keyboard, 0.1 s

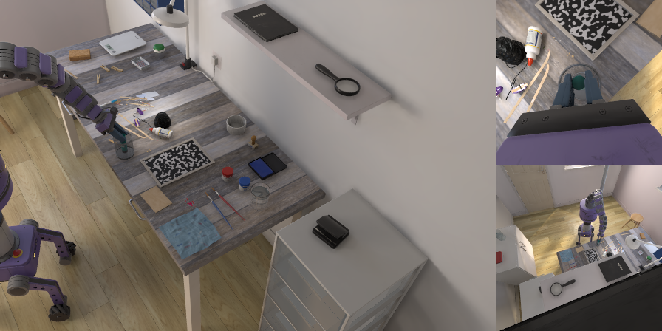R -453 1430 1479, 61 79 -1, 0 -1 -100, 24. Base. Camera 1538, 5 73 68, 100 -6 0

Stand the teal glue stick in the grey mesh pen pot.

> f3 x24
